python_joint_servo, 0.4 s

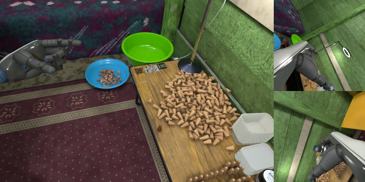R joints -3 20 -11 101 46 -12 85, 753 -189 637, 59 80 12, 78 -52 -36, 136, tips 21 -15 175, 30 148 177, 6 149 178, -18 150 173, -40 147 146. L joints -41 17 13 113 32 21 89, 477 439 632, 86 -47 17, -49 -87 7, 94, tips 22 14 176, 22 -141 178, 9 -62 106, -14 -57 94, -31 -55 85. Torso joints 185. Camera 556 -61 985, 21 64 -74, 96 -27 4
right.servo_j([-0.046, 0.351, -0.197, 1.754, 0.795, -0.203, 1.479])
right.gripper.move(0.136)
right.move_thumb(0.021, -0.015, 0.175)
right.move_index(0.030, 0.148, 0.177)
right.move_middle(0.006, 0.149, 0.178)
right.move_ring(-0.018, 0.150, 0.173)
right.move_little(-0.040, 0.147, 0.146)
left.servo_j([-0.721, 0.295, 0.220, 1.973, 0.558, 0.371, 1.560])
left.gripper.move(0.094)
left.move_thumb(0.022, 0.014, 0.176)
left.move_index(0.022, -0.141, 0.178)
left.move_middle(0.009, -0.062, 0.106)
left.move_ring(-0.014, -0.057, 0.094)
left.move_little(-0.031, -0.055, 0.085)
torso.move(0.185)

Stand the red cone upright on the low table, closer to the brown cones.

left.servo_j([-0.643, 0.253, 0.202, 1.944, 0.526, 0.257, 1.478])
left.gripper.move(0.071)
left.move_thumb(0.022, -0.004, 0.177)
left.move_index(0.022, -0.126, 0.178)
left.move_middle(0.009, -0.062, 0.105)
left.move_ring(-0.015, -0.057, 0.093)
left.move_little(-0.030, -0.055, 0.085)
